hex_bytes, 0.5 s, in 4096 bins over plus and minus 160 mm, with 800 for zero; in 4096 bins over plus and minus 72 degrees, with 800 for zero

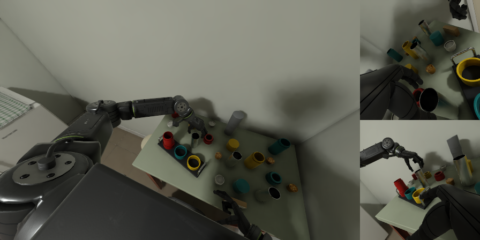R 138 576 25, -92 34 20, 21 0 98, 81, tips 13 -11 103, 20 89 104, 5 90 105, -8 34 55, -18 33 50. L 86 548 339, -1 100 0, -95 -1 33, 56, tips 13 -5 104, 20 -73 105, 5 -73 106, -8 -33 55, -18 -33 50. Base. Head 23 52. Camera 678, 0 78 62, 100 0 0

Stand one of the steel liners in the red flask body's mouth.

80080080080080080000080080080080080080080080080080080080080080080080780288980180580F8988017B980080085A8007FF860801800800800800800800800800800800800
